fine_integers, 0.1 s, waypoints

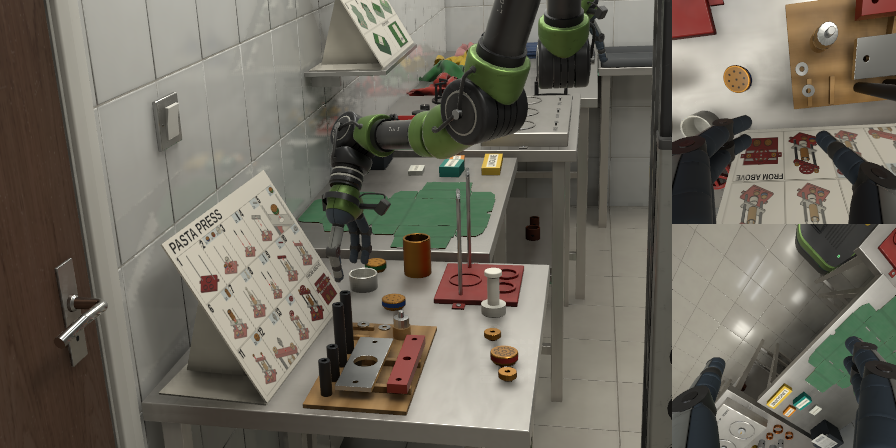R 78 -676 1148, -1 0 -100, 70 71 -1, 126, tips 0 -75 146, 12 74 147, -12 74 147. L 470 -7 896, -1 0 -100, 19 98 0, 70, tips 0 44 146, 12 -43 146, -12 -43 146. Base. Camera 34 1556 1522, 26 -91 -32, -96 -26 -7
7796,-67618,114783,-11929,-28992,85,12610,0,-7488,14558,1152,7365,14673,-1151,7366,14673,46970,-660,89600,-3016,-31184,33,6967,0,4405,14591,1152,-4272,14622,-1151,-4272,14622,0,0,0

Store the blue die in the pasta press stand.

6248,-68008,114728,-11969,-29061,-14,12610,0,-7483,14560,1152,7360,14675,-1151,7360,14675,45793,-957,90126,-2940,-31300,64,6978,0,4432,14591,1151,-4301,14587,-1151,-4301,14587,-94,10,9
